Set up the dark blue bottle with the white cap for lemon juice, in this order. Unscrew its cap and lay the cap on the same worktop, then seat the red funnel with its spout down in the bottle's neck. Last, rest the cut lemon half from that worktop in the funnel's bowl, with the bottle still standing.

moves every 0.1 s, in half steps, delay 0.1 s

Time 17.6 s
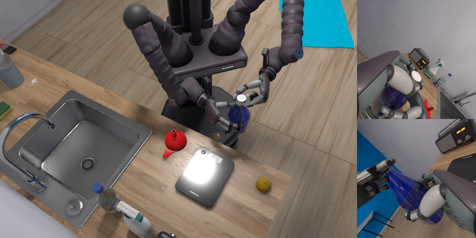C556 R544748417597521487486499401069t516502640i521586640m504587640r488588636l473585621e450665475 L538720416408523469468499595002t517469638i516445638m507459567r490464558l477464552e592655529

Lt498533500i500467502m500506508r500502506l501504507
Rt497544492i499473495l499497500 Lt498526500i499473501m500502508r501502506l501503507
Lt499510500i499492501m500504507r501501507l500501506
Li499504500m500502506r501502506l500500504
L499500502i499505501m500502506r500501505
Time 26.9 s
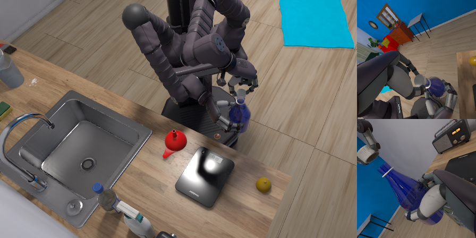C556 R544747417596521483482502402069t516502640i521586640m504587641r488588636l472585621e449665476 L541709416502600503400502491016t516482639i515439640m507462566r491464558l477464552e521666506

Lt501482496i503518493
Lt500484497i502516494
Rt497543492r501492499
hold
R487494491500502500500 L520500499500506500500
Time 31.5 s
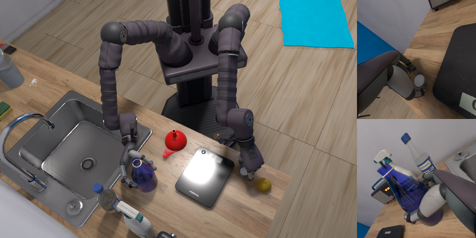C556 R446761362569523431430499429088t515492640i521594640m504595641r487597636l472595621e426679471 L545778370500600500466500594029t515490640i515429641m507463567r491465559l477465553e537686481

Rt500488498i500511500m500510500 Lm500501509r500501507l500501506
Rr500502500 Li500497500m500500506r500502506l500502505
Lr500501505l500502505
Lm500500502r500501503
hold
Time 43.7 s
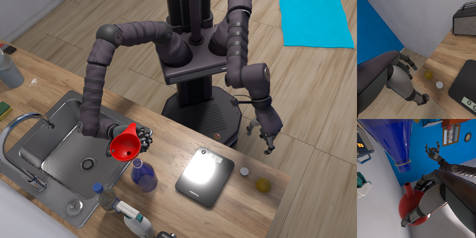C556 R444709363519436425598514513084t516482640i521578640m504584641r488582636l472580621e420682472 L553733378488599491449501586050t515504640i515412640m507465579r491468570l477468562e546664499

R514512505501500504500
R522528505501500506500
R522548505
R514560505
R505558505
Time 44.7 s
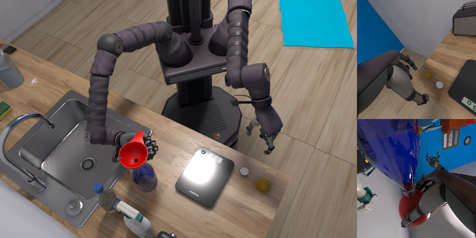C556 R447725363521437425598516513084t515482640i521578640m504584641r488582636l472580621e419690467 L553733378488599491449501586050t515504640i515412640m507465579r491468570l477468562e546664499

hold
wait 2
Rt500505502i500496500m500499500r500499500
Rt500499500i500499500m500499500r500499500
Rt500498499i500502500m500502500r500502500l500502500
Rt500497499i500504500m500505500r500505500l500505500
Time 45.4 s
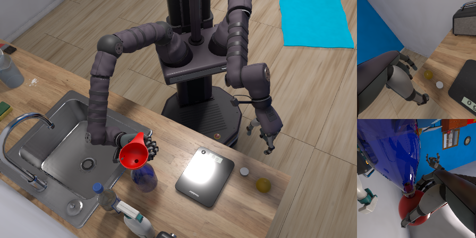C556 R447726363521437425598516513086t516480639i521578641m504584641r487582636l472580621e419690467 L553733378488599491449501586050t515504640i515412640m507465579r491468570l477468562e546664499

Rt500496499i500517500m500517500r500517500l500517500
Ri500529500m500523500r500525500l500528498
Rr500521500
Ri500514499l500512497
Rt499499500l500503499
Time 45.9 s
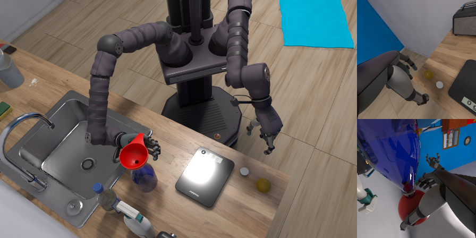C556 R447726363521437425598516513114t516476638i521608641m504608641r487608636l472609619e419690467 L553733378488599491449501586050t515504640i515412640m507465579r491468570l477468562e546664499

hold
hold
hold
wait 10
R498496515 L505496505
R492496535 L514496505
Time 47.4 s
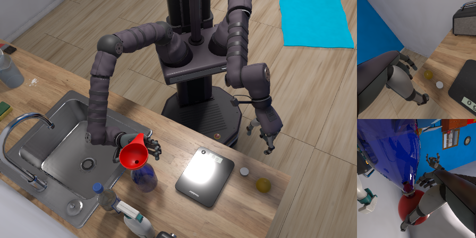C556 R447726363521437425598516513114t515475637i521609640m504609641r487610636l472609619e419690467 L553733378488599491449501586050t515504640i515412640m507465579r491468570l477468562e546664499

R485496557 L522494507502500500500
R481498575 L531492507
R477498590 L537492507502498500500
R475498605502500500500 L544492510501498498500
R493498597514504497500e498446548 L548490511501498498500
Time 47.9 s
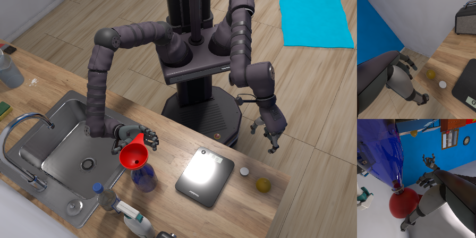C556 R442726379520438424598516513114t515475637i521609640m504609641r487610636l472609619e416683474 L559732379489599493448500586050t515504640i515412640m507465579r491468570l477468562e549663499

R524500570534510489500 L555488513501498498500
R558500535555514482500 L563486513501498498500
R580502507566516477500 L569486514503498497500
R588504490572518476500 L572486515
R592506481575518477500 L572486515504498499500
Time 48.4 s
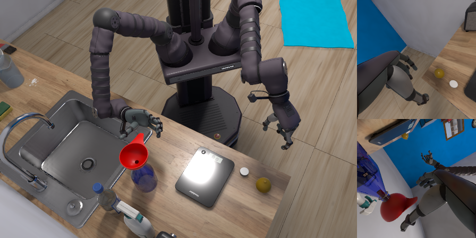C556 R450727386507463407600502507114t515475637i521609640m504609641r487610636l472609619e421667486 L571730381491599494447500585050t515504640i515412640m507465579r491468570l477468562e555662500

R598506478575518477500 L574486515503498497500
R601506475575518477500 L574484515503496497500
R608508471575518477500 L574486515
R614510468575518477500 L572486515503498497500
R623514465575516479500 L572486515503498497500
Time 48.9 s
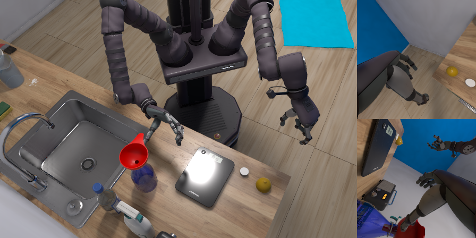C556 R470733379492517402598485489114t515475637i521609640m504609641r487610636l472609619e430658495 L586727384492600496445499584050t515504640i515412640m507465579r491468570l477468562e562662500

R634518460575516479500 L567486514503498497500
R623518463566512482500 L557488513
R594514472549510488500 L539492509
R564510482531506492500 L522494507
R549508488521506495500 L514494507
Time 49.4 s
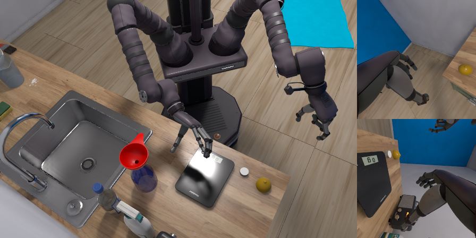C556 R494739373488561422594482472114t515475637i521609640m504609641r487610636l472609619e435661487 L598725386494600498445498583050t515504640i515412640m507465579r491468570l477468562e566662500

R544506487517504496500 L514494505502498500500
R544506487517504496500 L514496505
R542506485519504495500 L514496505
R565512480525504494500 L518496506
R602522471535506491500 L526492506500500498500
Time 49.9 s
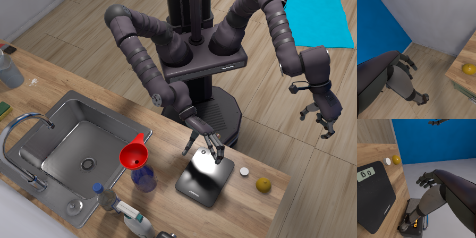C556 R504742370488572432593484466114t515475637i521609640m504609641r487610636l472609619e430671476 L601724387494600499444497583050t515504640i515412640m507465579r491468570l477468562e568663500

R633534465539506492500 L524494506
R649542463540506494500
R650546465534504498500 L507498504
R650546467527504501500
R649548469522502505500
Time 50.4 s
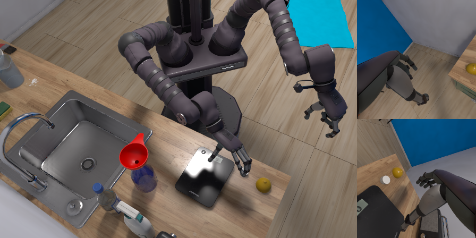C556 R532751363489589455591491459114t515475637i521609640m504609641r487610636l472609619e450690455 L605724387495600499444498583050t515504640i515412640m507465579r491468570l477468562e569663500

R647546472516502506500 L499498502
R632544475510502508500 L499498502
R610536479506502507500
R575524486
R540510494500500502500
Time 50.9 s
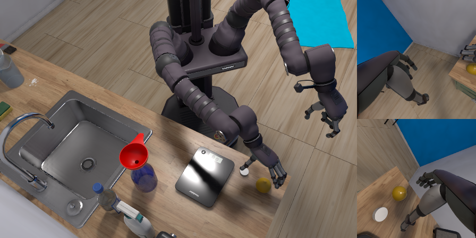C556 R559760358484593466590500456114t515475637i521609640m504609641r487610636l472609619e482708450 L605724387495600499444498583050t515504640i515412640m507465579r491468570l477468562e569663500

hold
hold
hold
hold
hold
hold
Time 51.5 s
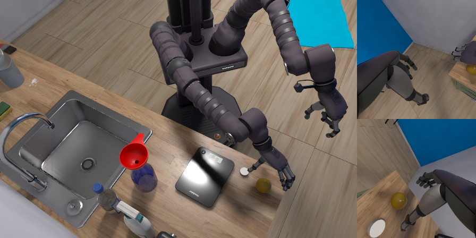C556 R563761357483593466590500457114t515475637i521609640m504609641r487610636l472609619e485710450 L605724387495600499444498583050t515504640i515412640m507465579r491468570l477468562e569663500

R494498501 L497498503
hold
R494498501 L496498501
hold
hold
hold
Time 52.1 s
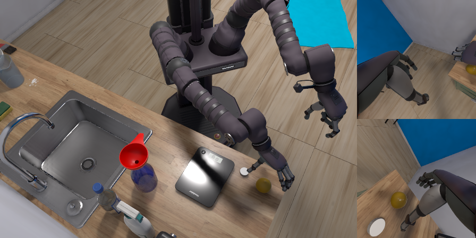C556 R562761357483593466590500457114t515475637i521609640m504609641r487610636l472609619e484710450 L604724387495600499444498583050t515504640i515412640m507465579r491468570l477468562e568663500

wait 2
Ri501500500r500485500l499498501
Ri502500500m501500500r501447488l498468507
Ri502500500m502500500r503428460l501431489
Ri502500500r504443443l506427454
Rr503475449l508458441
Rl504491458
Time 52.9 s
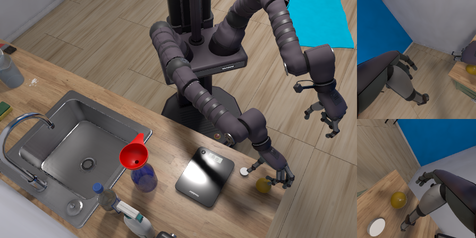C556 R562761357483593466590500457114t515475637i524609641m506609641r491533589l476531593e484710450 L604724387495600499444498583050t515504640i515412640m507465579r491468570l477468562e568663500

Rr500500489l501502485
Rl500501494
Rl500501496
hold
hold
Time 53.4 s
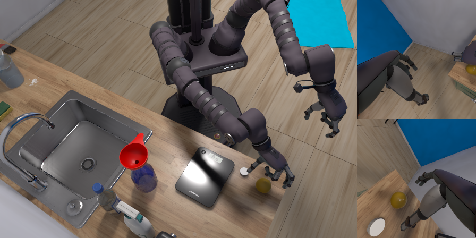C556 R562761357483593466590500457114t515475637i524609641m506609641r491532570l478532562e484710450 L604724387495600499444498583050t515504640i515412640m507465579r491468570l477468562e568663500

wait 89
R499520502t500509502i500494500m500494500
R499544504t500518503i500488500m500488500
R499564504t500517502i500488500
R499568502t500512500i500488500m500488500
R497560503t500507500i500488500m500488500
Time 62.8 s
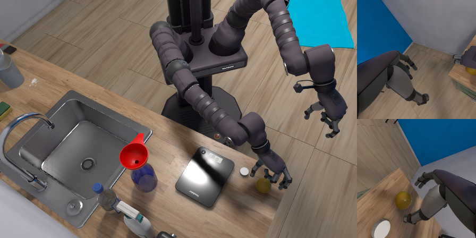C556 R563770357483593466590500457087t515494640i524596641m506596641r491532570l478532562e483713449 L604724387495600499444498583050t515504640i515412640m507465579r491468570l477468562e568663500

R496548501t500504500i500495500m500489500
R499528504i500495500m500495500
R499512504t500502500i500499500m501500500
Rt500507500i500495500m500498499r500500498l500500498
Rt500502500i500499500r500500499l501500500
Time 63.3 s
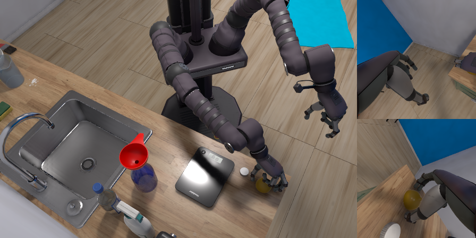C556 R562777357483593466590500457072t515500640i524587641m506587641r491532570l478532562e483715448 L604724387495600499444498583050t515504640i515412640m507465579r491468570l477468562e568663500

Rt500506500i500496500m500495499r500500498l500500499
Rt500496500i500499500m500500501r500500501l500500501
Rt501503500i498495500m498497501
Rt501503500i498495500m498497501
Ri498495500m498496500
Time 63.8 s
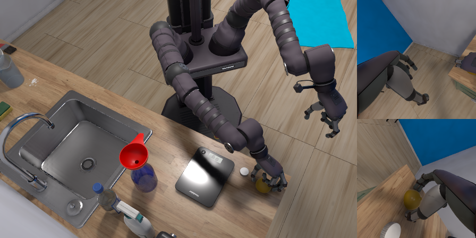C556 R562777357483593466590500457063t515504640i522581641m504582641r491532570l478532562e483715448 L604724387495600499444498583050t515504640i515412640m507465579r491468570l477468562e568663500

Rt501504500i499495500m499496500
Ri499495500m500495500
Rt500503500i500495500
Rt500503500i500495500m500496500
Rm500495500
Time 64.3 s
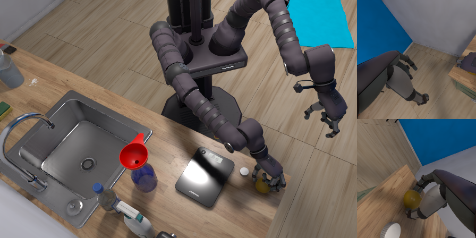C556 R562777357483593466590500457052t516508640i521575641m504576641r491532570l478532562e483715448 L604724387495600499444498583050t515504640i515412640m507465579r491468570l477468562e568663500

Rt501503500
Rt501504500m500495500
hold
Rt500504500
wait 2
R499476502
R499450502
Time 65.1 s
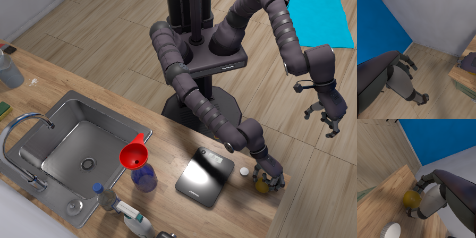C556 R562777357483593466590500457048t516510640i521574641m504571641r491532570l478532562e483715448 L604724387495600499444498583050t515504640i515412640m507465579r491468570l477468562e568663500

R490422502
R479408505
R449398509
R420390512498498500500
R394384514
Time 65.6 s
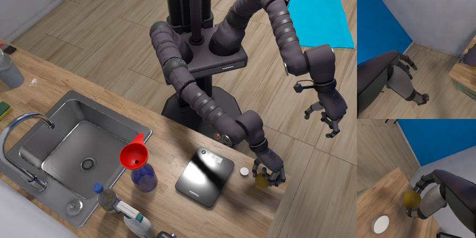C556 R557760357483592466590500457047t517510640i521574641m504571641r491532570l478532562e476704450 L605724387495600499444498583050t515504640i515412640m507465579r491468570l477468562e568663500

R383382517 L497496503
R376382516500498500500
R372386517
R370390514500498500500
R365394513500498500500
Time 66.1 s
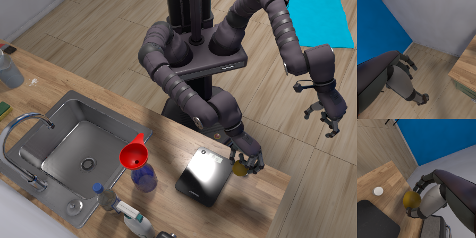C556 R532736360484592464591500458047t517510640i521574641m504571641r491532570l478532562e453689456 L604724387495600499444498583050t515504640i515412640m507465579r491468570l477468562e568663500

R363398513
R359404512502498500500
R354412512502498500500
R348422511500498500500
R344434512500498500500
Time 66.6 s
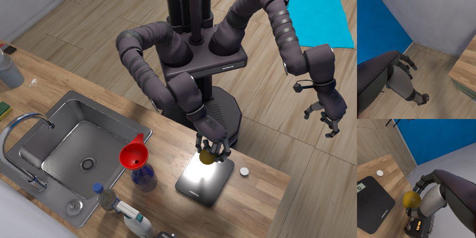C556 R503716362485592464591499460047t517510640i521574641m504571641r491532570l478532562e434681465 L604724387495600499444498583050t515504640i515412640m507465579r491468570l477468562e568663500

R340444511500498500500
R338456511500498500500e430508532
R336466510500498500500e430522526
R337478510500498500500
R345488508500498500500
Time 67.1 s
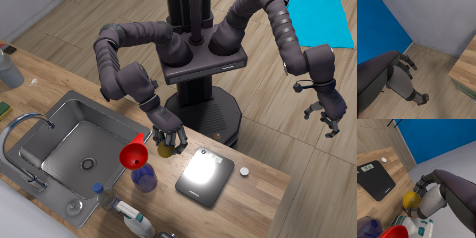C556 R468705364486592463592498461047t517510640i521574641m504571641r491532570l478532562e418682473 L604724387495600499444498583050t515504640i515412640m507465579r491468570l477468562e568663500

R368494508e453532510
R395496508
R435498506
R470498503 L503500503
hold
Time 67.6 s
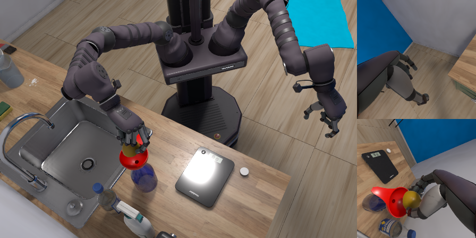C556 R444705365487592463592498462047t517510640i521574641m504571641r491532570l478532562e411687475 L604724387495600499444498583050t515504640i515412640m507465579r491468570l477468562e568663500

hold
hold
R501498504
R503506503
R505520503
R504536501
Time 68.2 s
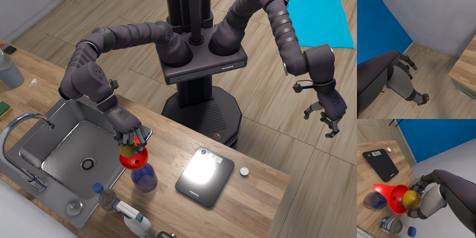C556 R444705365486592463592499462047t517510640i521574641m504571641r491532570l478532562e411687475 L604724387495600499444498583050t515504640i515412640m507465579r491468570l477468562e568663500

R504544501
R503544503
R501540504
R501530504
hold
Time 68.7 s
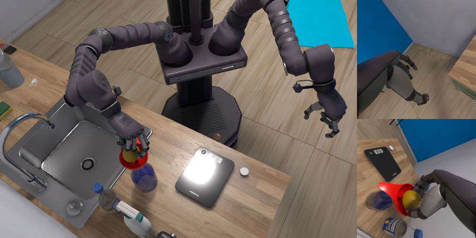C556 R444715365486592463592499462047t517510640i521574641m504571641r491532570l478532562e407690476 L604724387495600499444498583050t515504640i515412640m507465579r491468570l477468562e569663500

R503506503
hold
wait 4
R503496503
R505496503
hold
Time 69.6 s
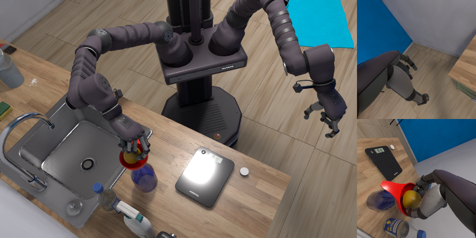C556 R445716365486592463592498462047t517510640i521574641m504571641r491532570l478532562e407690476 L604724387495600499444498583050t515504640i515412640m507465579r491468570l477468562e569663500

hold
hold
Rt498496499i503505499m503508499
Rt498495499m503509499
Rt498495499i503505500m503509499
Rt500498500i501502500m501502500
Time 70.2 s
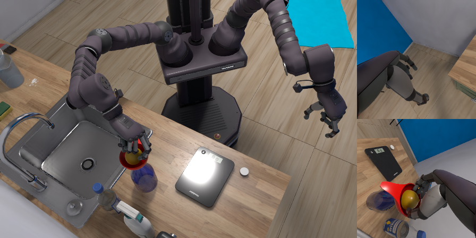C556 R445716365486592463592498462057t515506639i524578640m506578640r491532570l478532562e407690476 L604724387495600499444498583050t515504640i515412640m507465579r491468570l477468562e569663500

Ri500500501m500499500
Rt500501500i499499500
Rt500502500i499497500m499498500
R503494503t500508500i499495499m499496499r500500497l500501498
R503486503t500502500i500499500m500499500r500500499l500500501
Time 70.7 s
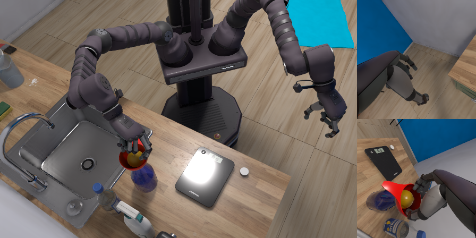C556 R445716365486592463592499462056t515506639i524577640m506578640r491532570l478532562e407690476 L604724387495600499444498583050t515504640i515412640m507465579r491468570l477468562e569663500

R503474503t500498500i500502500m500501500r500500501l500500501
R501462504r500500502
R501448504
R501438504
R503450505
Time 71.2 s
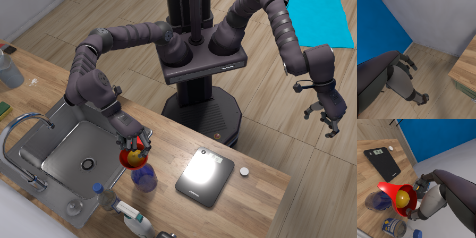C556 R445710365486592463592498462057t515506639i524578640m506578640r491532570l478532563e410688475 L604724387495600499444498583050t515504640i515412640m507465579r491468570l477468562e569663500

hold
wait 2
R500498502
hold
hold
R522482513t500487500i500513500m500513500
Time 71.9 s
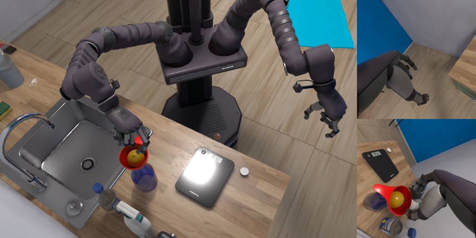C556 R445705365486592463592498462057t515506639i524578640m506578640r491532570l478532563e411687475 L604724387495600499444498583050t515504640i515412640m507465579r491468570l477468562e569663500

R546466528t500478500i500521500m500521500
R584458549t500481500i500519500m500519500
R612462569
R631470581
R636476584
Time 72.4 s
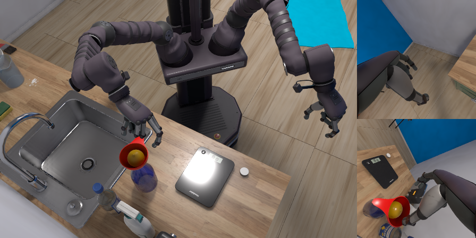C556 R459699373486592463592499462100t515484640i524599641m506599640r491532570l478532563e413679480 L604724387495600499444498583050t515504640i515412640m507465579r491468570l477468562e569663500

R625478578
R603482565
R566488543
hold
hold
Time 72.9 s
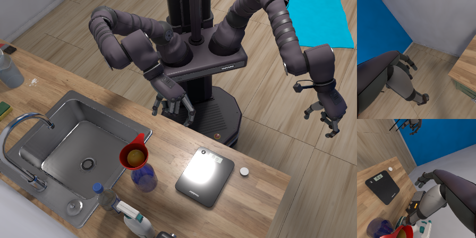C556 R481696386486592463592499462100t515485640i524599640m506599640r491532570l478532563e416671486 L604724387495600499444498583050t515504640i515412640m507465579r491468570l477468562e568663500

R501498504
hold
hold
hold
hold
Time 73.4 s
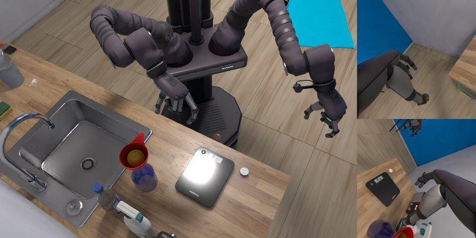C556 R481696386486592463592499462100t515485640i524599640m506599640r491532570l478532563e416671486 L604724387495600499444498583050t515504640i515412640m507465579r491468570l477468562e569663500

hold
hold
hold
hold
hold
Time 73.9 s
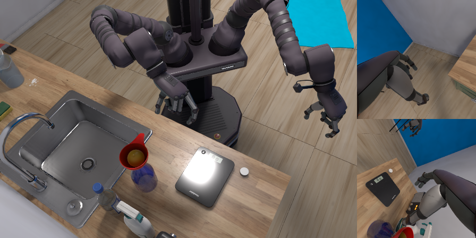C556 R481696386486592463592499462100t515485640i524599640m506599640r491532570l478532563e416671486 L604724387495600499444498583050t515504640i515412640m507465579r491468570l477468562e569663500

done
